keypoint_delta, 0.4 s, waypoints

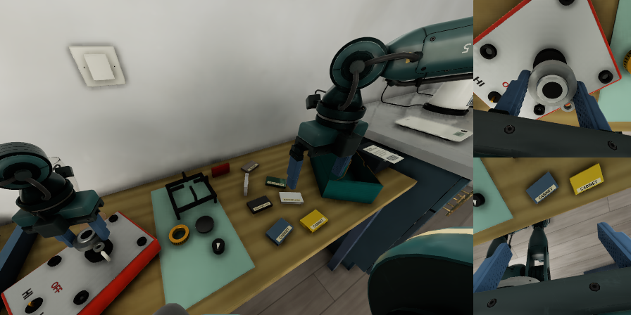R 169 233 269, 0 100 0, 94 0 33, 110. L -340 366 209, 0 100 0, 97 -1 25, 55. Base. Camera 493, 0 57 82, 100 0 0

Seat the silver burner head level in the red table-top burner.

R500500500 L497520501490500497509500502 B501500500
